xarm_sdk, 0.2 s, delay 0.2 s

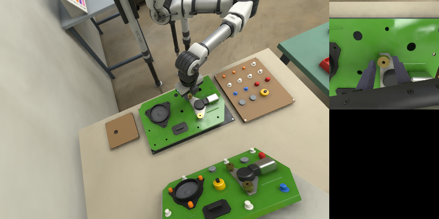R 640 -57 69, -1 -1 -100, -20 98 0, 35. Base. Camera 964 -179 705, -44 -2 -90, 37 91 -20
arm.set_servo_cartesian([639.9, -56.6, 68.5, -179.8, -0.4, -168.4])
arm.set_gripper_position(274)
base.move(0.0, 0.0, 0.0)

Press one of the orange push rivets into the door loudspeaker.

arm.set_servo_cartesian([627.4, -3.7, 99.7, -179.7, -0.3, -160.1])
arm.set_gripper_position(204)
